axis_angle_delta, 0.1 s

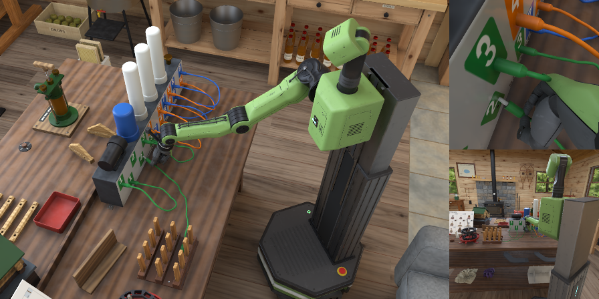R 691 -308 830, 63 26 -73, -46 -64 -62, 0, tips 16 37 106, 19 53 108, 7 45 63, -11 44 56. Base. Camera 801 911 2345, -22 -61 -76, -94 34 0

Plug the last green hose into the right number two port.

position: 0.3 -0.1 0.8; rotation: 0.43 0.21 0.88 0.4; thumb: 0.3 1.6 -0.9; index: 0.3 -1.5 -1.0; middle: 0.0 -0.1 0.1; ring: 0.0 0.0 0.0
base: 0.0 0.0 0.0
